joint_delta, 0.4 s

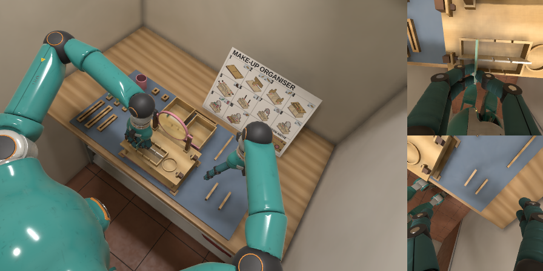R joints 141 59 -105 84 -58 87 -99, 539 -159 245, -1 -2 -100, 83 -56 0, 126, tips 0 -81 142, 12 80 143, -12 79 144. L joints 119 67 -81 122 -74 89 4, 399 148 149, -2 8 -100, 25 -97 -8, 0, tips 0 7 144, 12 -6 146, -12 -6 146. Torso joints 420. Base. Camera 136 -274 1020, 46 30 -84, 74 -64 17

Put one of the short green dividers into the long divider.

Rt500500500m500501500 L495494495498495501501501t500474482i500523488m500523487 B500500500
